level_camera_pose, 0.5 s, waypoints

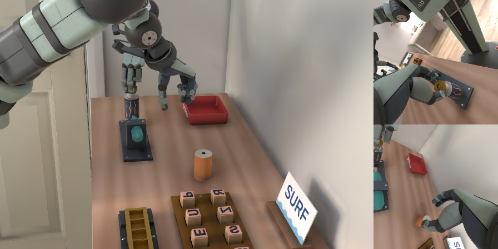R -12 422 999, 0 100 0, 74 0 68, 45, tips 13 10 104, 20 68 105, 5 68 105, -9 34 55. L -130 478 1225, 0 100 -1, 19 1 98, 21, tips 13 -24 104, 20 -58 105, 4 -58 105, -8 -34 53. Base. Camera 1415, 1 43 90, 100 -3 0
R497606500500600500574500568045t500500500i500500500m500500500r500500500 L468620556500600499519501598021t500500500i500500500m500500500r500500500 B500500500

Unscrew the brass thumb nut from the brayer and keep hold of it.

R497606500500600500574500567045m500499500 L467619556500600500431500573006t502482494i499510497m501511496r500500497
